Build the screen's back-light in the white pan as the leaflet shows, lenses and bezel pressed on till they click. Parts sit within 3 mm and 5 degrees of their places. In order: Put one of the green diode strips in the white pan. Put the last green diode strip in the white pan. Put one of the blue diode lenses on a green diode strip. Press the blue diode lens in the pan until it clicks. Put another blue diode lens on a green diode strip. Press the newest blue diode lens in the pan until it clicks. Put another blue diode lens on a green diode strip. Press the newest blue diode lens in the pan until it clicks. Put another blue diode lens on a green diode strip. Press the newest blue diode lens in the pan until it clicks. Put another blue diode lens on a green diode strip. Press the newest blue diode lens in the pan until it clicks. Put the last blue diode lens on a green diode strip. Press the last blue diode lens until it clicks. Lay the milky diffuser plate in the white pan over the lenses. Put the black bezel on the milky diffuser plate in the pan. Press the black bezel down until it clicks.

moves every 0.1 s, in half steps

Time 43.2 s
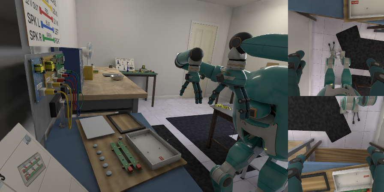C516 R565556457499600500541500409126t500425646i512574647m488574647e565512531 L578546387500600499459501591126t500575645i512426647m488426647e623498329

hold
B503499501
B512496502
B524493504
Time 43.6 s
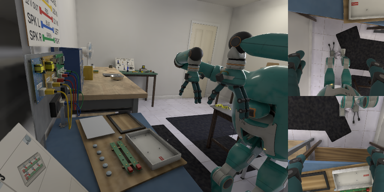C516 R563556457499600500541500409126t500425646i512574647m488574647e562512531 L576546386500600499459501591126t500575645i512426647m488426647e622498328

B536490507
B546487509
B553485510
B558483511
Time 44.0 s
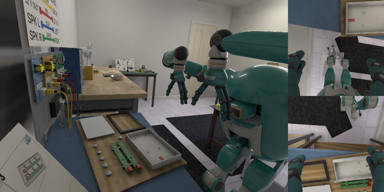C516 R541556450499600500544500410126t500425646i512574647m488574647e541512525 L556546380500600499456501590126t500575645i512426647m488426647e605498324

B561482512
B561483512
B558484511
B554485510
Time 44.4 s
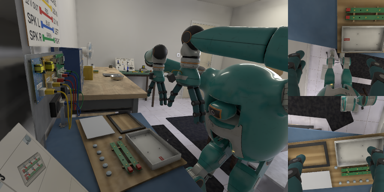C516 R513557441499600500547500412126t500425646i512574647m488574647e511512516 L530546372500600500453501588126t500575645i512426647m488426647e582498318

B546487509
B538489507
B528492505
B516495503
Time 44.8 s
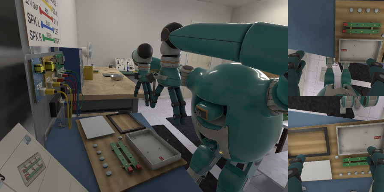C516 R497557436500600500549500413126t500425646i512574647m488574647e491512510 L516546367501600500451501587126t500575645i512426647m488426647e567498313

hold
hold
hold
hold
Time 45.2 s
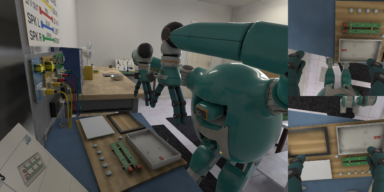C516 R498556436499600500549500413126t500425646i512574647m488574647e490512509 L517546367500600499451501587126t500575645i512426647m488426647e566498313

hold
hold
hold
R497502497500490500500t500502500i500498500m500498500 L500490500
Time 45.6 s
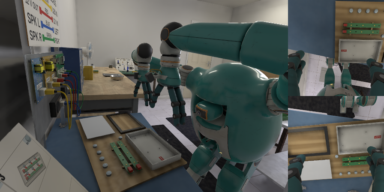C516 R497556436499600500549500413126t500425646i512574647m488574647e490512509 L516546367500600499451501587126t500575645i512426647m488426647e566498313

R492506491500480500500t500511500i500489500m500489500 L500482500
R490510486500470500500t500512500i500488500m500488500 L500476500
R488512484500466500500t500510499i500489499m500489499 L500476500
R487514481500464500500t500508499i500490499m500490499 L500478500
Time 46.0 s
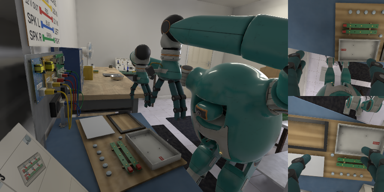C516 R495559433500600500568500426105t500438646i512560647m488560647e488514507 L516541367500600500451501587126t500575645i512426647m488426647e566496314

R484518478500462500500t500506500i500489500m500489500 L500478500
R482518478500462500500t500506500i500488500m500488500 L500476500
R482518478500462500500t500506500i500487500m500487500 L500476500
R484518478500464500500t500507500i500488500m500488500 L499478502
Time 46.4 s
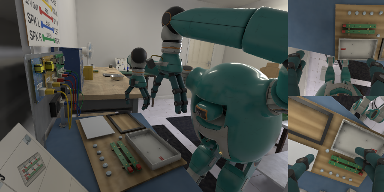C516 R491563428500600500586500449083t500445646i512546646m488546646e485518502 L516536367500600500451500587126t500575645i512426647m488426647e567494315

R482518478500464500500t500508500i500488500m500488500 L500478500
R482516478500464500500t500509500i500488500m500488500 L500478500
R481516480499462502500t500509500i500488500m500488500 L500478500
R483518480497462501500t500509500i500488500m500488500e495508484 L500478500
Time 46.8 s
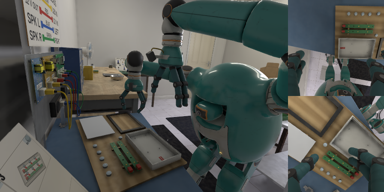C516 R487566423500600500597500475060t500455646i512532647m488532647e483522497 L516531367500600500451500587126t500575645i512426647m488426647e567492316

R482518478498464499500t500509500i500488500m500488500 L500476500
R482516478500464500500t500512500i500488500m500488500 L500476500e506480508
R482518478500462500500t500512500i500488500m500488500 L500478500e508476509
R484518478500462500500t500512500i500495500m500495500 L500478500e508478509
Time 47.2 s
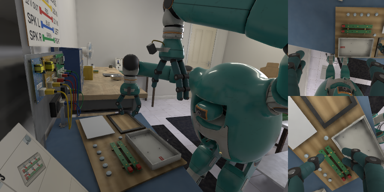C516 R483570418501600500600499503033t500469646i512519647m488519647e482524493 L516526367500600500451501587126t500575645i512426647m488426647e568489317

R482516478499464502500t500512500i500495500m500495500 L500476500e508478509
R484516478499464502500t500512500i500496500m500496500 L500478500
R482516478500462500500t500504500i500499500m500498500 L500476500
R483518480500464500500t500508497i500492497m500492497 L498478499
